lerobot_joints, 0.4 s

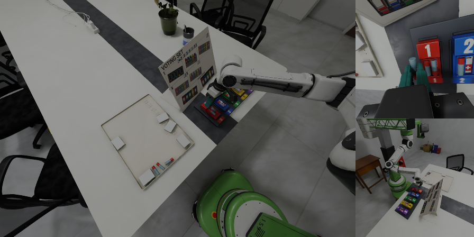R joints 100 67 -116 122 69 -75 28, 628 -202 101, 0 25 -97, -2 -97 -25, 12. Torso joints 509. Base. Head -42 65. Camera 487 154 657, 31 -28 -91, -67 -74 0
{"j1.pos": 100.5, "j2.pos": 66.8, "j3.pos": -116.5, "j4.pos": 122.4, "j5.pos": 68.9, "j6.pos": -75.3, "j7.pos": 28.3, "grip.pos": 13, "t1.pos": 508.8, "forward.pos": 0.0, "left.pos": 0.0, "turn_left.pos": 0.0, "pan.pos": -42.0, "tilt.pos": 65.1}

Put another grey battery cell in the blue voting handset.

{"j1.pos": 104.3, "j2.pos": 70.9, "j3.pos": -114.5, "j4.pos": 111.1, "j5.pos": 76.5, "j6.pos": -73.0, "j7.pos": 9.9, "grip.pos": 0, "t1.pos": 508.8, "forward.pos": -0.1, "left.pos": 0.0, "turn_left.pos": 0.0, "pan.pos": -42.0, "tilt.pos": 65.0}
